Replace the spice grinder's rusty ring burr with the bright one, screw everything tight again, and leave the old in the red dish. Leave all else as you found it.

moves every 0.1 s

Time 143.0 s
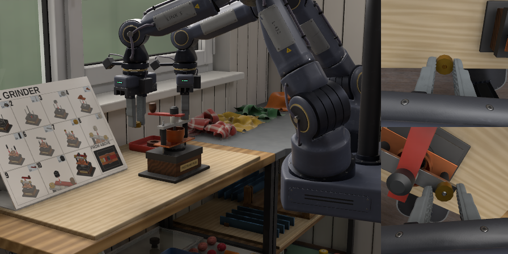C512 R497590683500600500501500600033e567500663 L466584630500600500561500579022e539495621

hold
hold
hold
R501490501500499500503 L507499510500498500500
R503480503 L512499521500496500500
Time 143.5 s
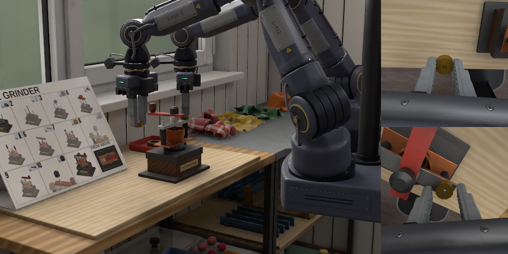C512 R497587683500600500500500600033e567500663 L468584633500600500560500580022e539495621

R510478511500496500500 L518498532499494500500
R518481520500491500500 L522498540500493500500
R525485529500487500500 L524499544500492500500
R529488534500486500500 L524499542500492500500e521509531
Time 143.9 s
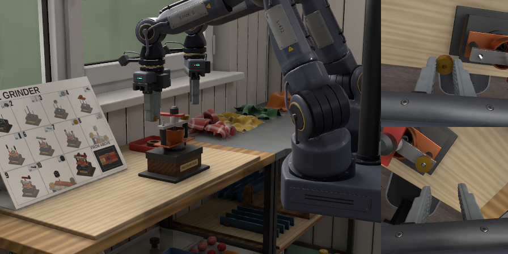C512 R505579693500600500485500599036e574494669 L477584650500600500550500586022e546495629

R531489537500485500500 L520500537500494500500e523513536
R532490537500484500500 L516501530500495500500e519514532
R527491530500486499500 L510501517e511509519
R520493522501490499500
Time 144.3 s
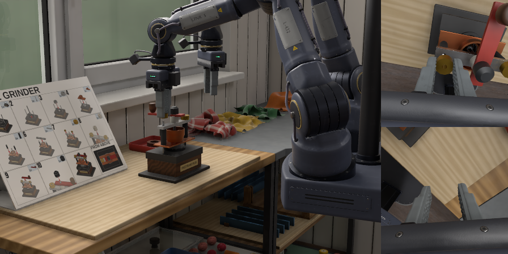C512 R517575708500600499464500593036e584487679 L483584661500600499545500589022e554500642

R511496511
R504498503500499500500
hold
hold
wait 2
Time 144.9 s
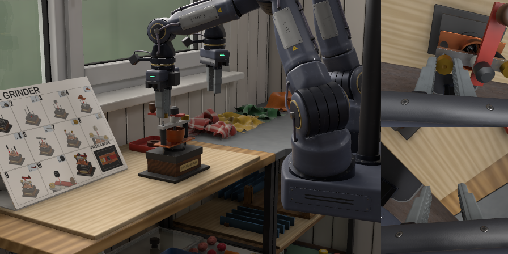C512 R519575710500600500462500592036e586486682 L482584661500600500545500589022e554500642

hold
R500499498
hold
hold
hold
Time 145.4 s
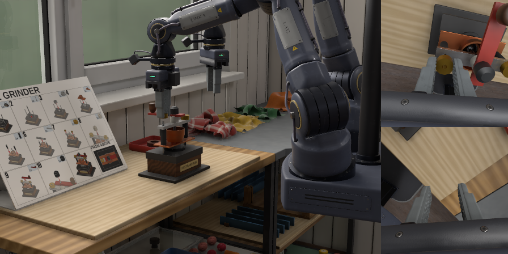C512 R519575710500600500462500592036e586487681 L482584661500600500545500589022e554500642

R501500500500478500500 L501505499
R501500500500455500500 L501511499e500507508
R501499500500447500500 L501512499e501509511
R501499499500449500500 L501509500e501507509
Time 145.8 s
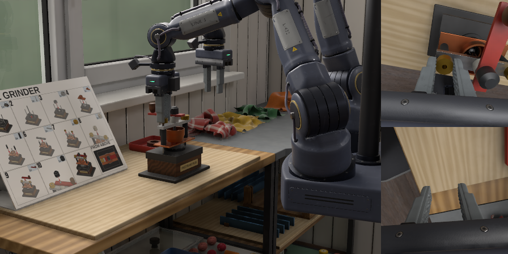C512 R519575710500600500420500560036e588486687 L482588661500600500545500589022e554502644

R501499499500448500500 L501505499e500504505
R501499499500447500500
R501499500500448500500
R501499499500451500500
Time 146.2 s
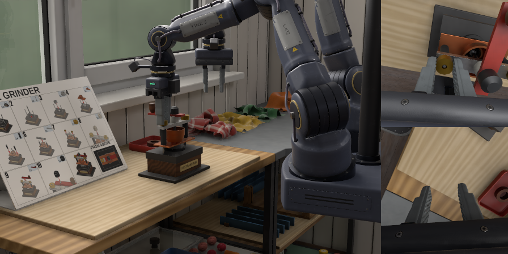C512 R519575710500600500401500484036e590486695 L482589661500600500545500589022e555503645

R501499499500471500500 L501500500
R501499499500490500500
hold
R501499500500500500500
hold
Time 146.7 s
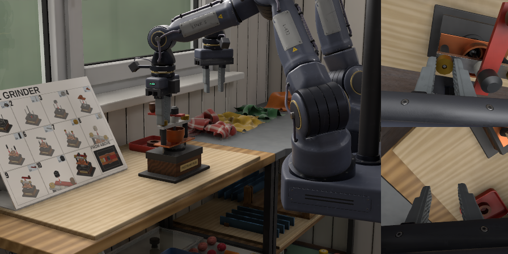C512 R519575710500600500409500459036e590486697 L482589661500600499545500589022e554503645

L501500500501503500500
R500500499 L501500500501523500500
L501500500500544500500
L501500500500553500500
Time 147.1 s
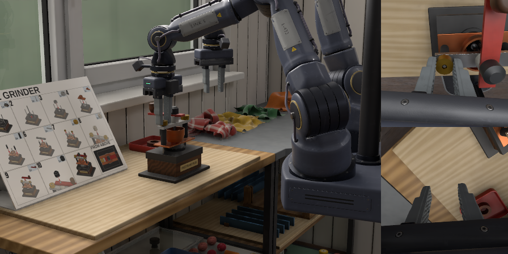C512 R519575710500600500409500459036e590486697 L482589660500600499572501569022e553501642

L501500500500555500500
L501500500500555500500
L501500500500556500500
L501500500500556499500
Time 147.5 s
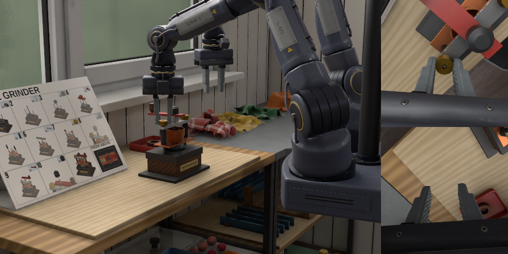C512 R519575710500600500409500459036e590486697 L482589660499600500600500494022e548497634

L501500500500556499500
L501500500500554500500
L501500500500554500500
L501500500500554499500e489499486
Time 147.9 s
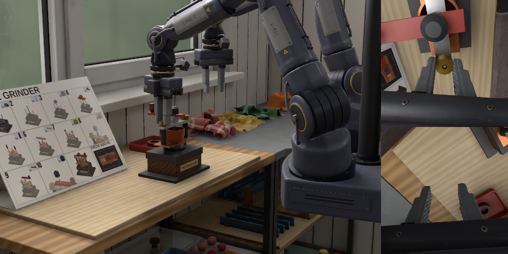C512 R519575710500600500409500459036e590486697 L482589661499600500561500421022e543495625

L501500500500554499500
L501500500500554500500
L501500500500555500500
L501500500500554499500
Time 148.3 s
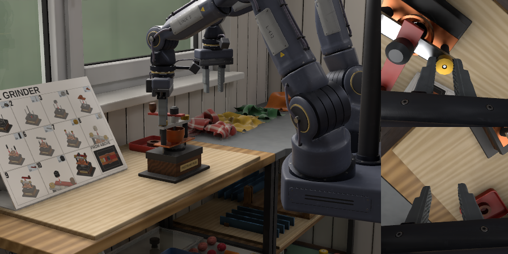C512 R519575710500600500409500459036e590486697 L482589661500600500483500401022e539495619

L501500500500555500500
L501500499500556500500
L501500499500556500500
L501500499500554500500
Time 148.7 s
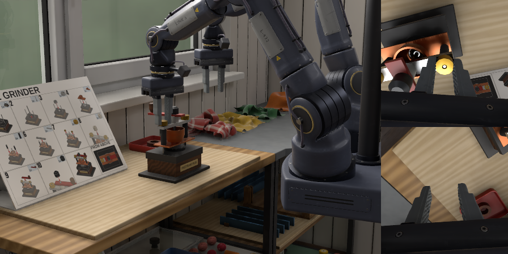C512 R519575710500600500409500459036e590486697 L482589661500600500415500447022e534495613

L501500499500554500500e492503492
L501500499500554500500
L501500499499555500500
L501500499500554500500
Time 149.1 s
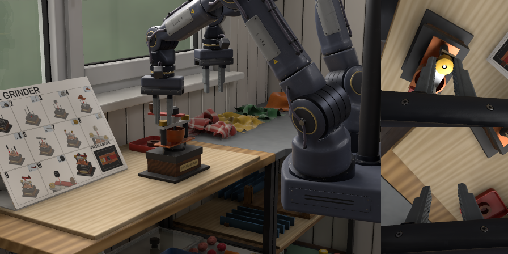C512 R519575710500600500409500459036e590486697 L482589661500600500404500528022e530497608

L501500499500554500500
L501500499500555500500
L501499499500556500500
L501499499500556500500
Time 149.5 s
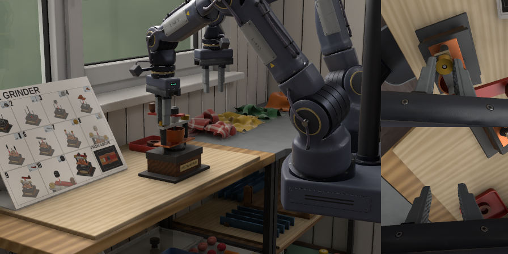C512 R519575710500600500409500459036e590486697 L482589661500600500456500590022e526499603

L501499499500554500500
L501499499500555500500
L501499499500555500500
L501499499500556500500
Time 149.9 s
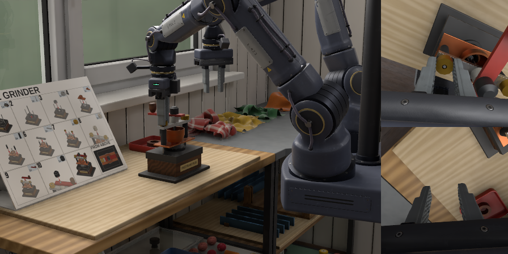C512 R519575710500600500409500459036e590486697 L482589661500600500536500593022e522501599

L501500499500551500511
L501499499500532500500
hold
hold
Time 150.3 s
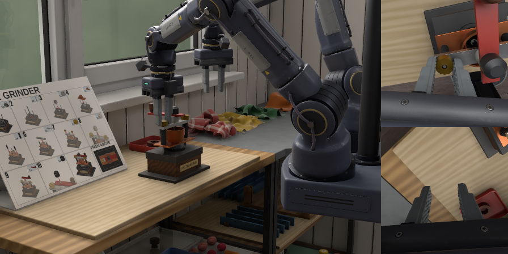C512 R519575710500600500409500459036e590486697 L482589660500600500576500565029e519503597

L501499500500500500500
hold
hold
L501500500
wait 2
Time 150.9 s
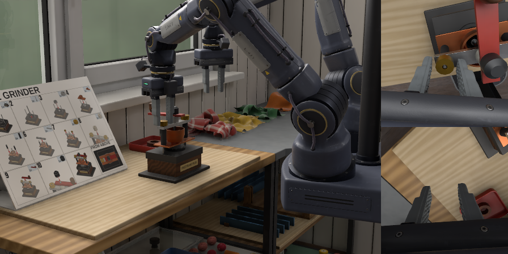C512 R519575710500600500409500459036e590486697 L482589660500600500576500565033e519503597

hold
L501499500500477500500
L501499500500453500500e509492510
L501499500500446501500
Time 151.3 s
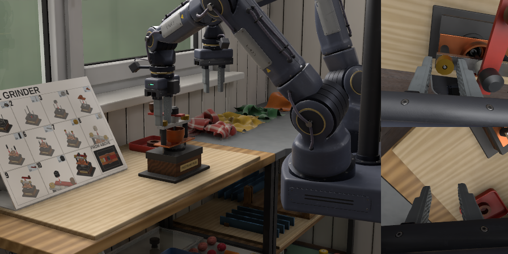C512 R519575710500600500409500459036e590486697 L482589661500600500541500591033e521502599

L501499500500445501500
L501499499500445500500
L501499499500446500500
L501499500500445500500
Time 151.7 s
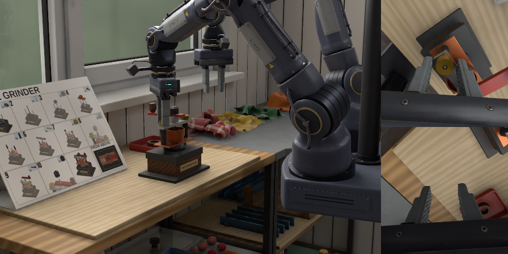C512 R519575710500600500409500459036e590486697 L482589661500600500460500591033e525499603

L501499500500445500500
L501499500500445500500
L501499500500445500500
L501500499500444500500
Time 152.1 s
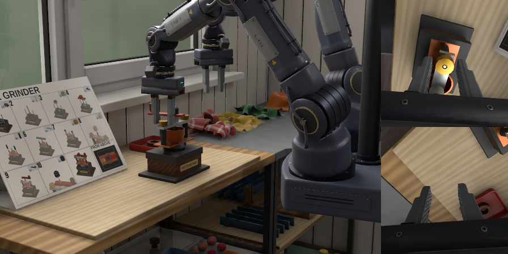C512 R519575710500600500409500459036e590486697 L482589661500600500405500531033e529497607

L501500499500445501500
L501499500500445500500
L501499500500445500500e511498515
L500500499500444500500
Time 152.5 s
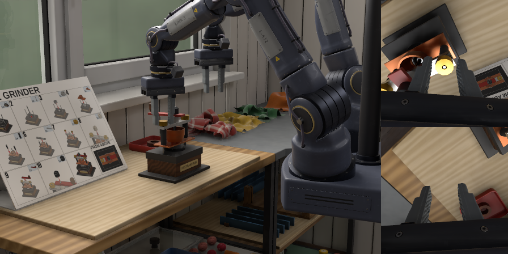C512 R519575710500600500409500459036e590486697 L482589661500600500413500450033e533495612

L501499500500445500500
L501499500500445500500
L501499499500446500500
L501500499500445500500
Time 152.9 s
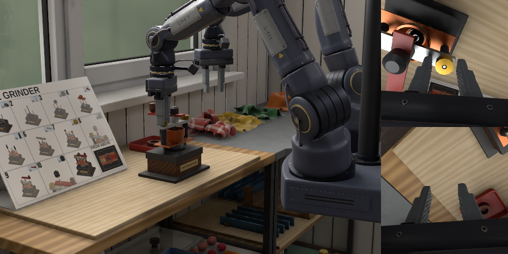C512 R519575710500600500409500459036e590486697 L482589660500600500480500402033e538495618

L501500500500446500500
L501499500500445500500
L501499499500444500500e512502518
L501500499500446500500
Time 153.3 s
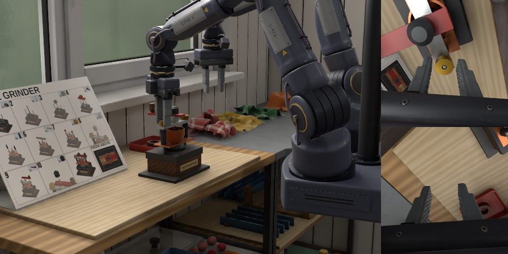C512 R519575710500600500409500459036e590486697 L482589661500600500559500419033e542495625

L501499500500445501500
L501499500500445501500
L501500499500446500500
L500500499500444500500
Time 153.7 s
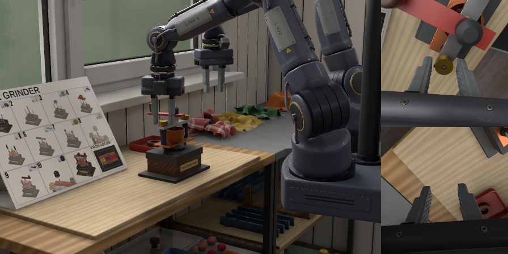C512 R519575710500600500409500459036e590486697 L482589661500600500599500489033e547497632

L501499500500445500500
L501499499500445500500
L501499499500444501500e511511521
L501500500500446501500
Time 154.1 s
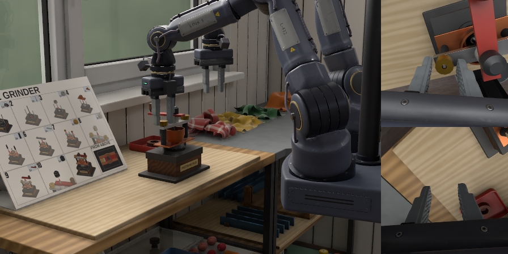C512 R519575710500600500409500459036e590486697 L482589661500600499574500567033e552500640

L501500500501449500467
L501500499500467500500
R501499499 L500499499500489500500
hold
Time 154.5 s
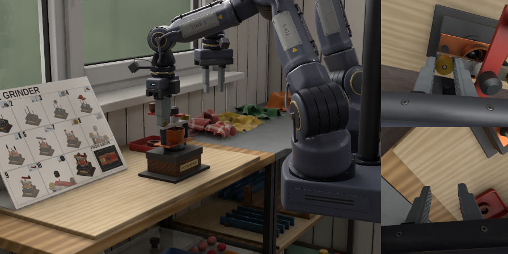C512 R519575710500600500409500459036e590486697 L482590661500600500542500591024e554503645

hold
hold
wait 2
L501499500500523500500
L501499500500547500500
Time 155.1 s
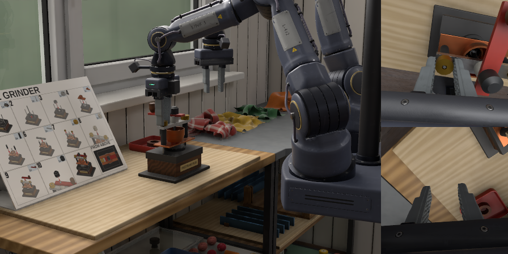C512 R519575710500600500409500459036e590486697 L482590661500600500555500584024e554503644

L501499500500555500500
L501499500500555500500
L501499500501555500500
L501499500501555500500e489493484
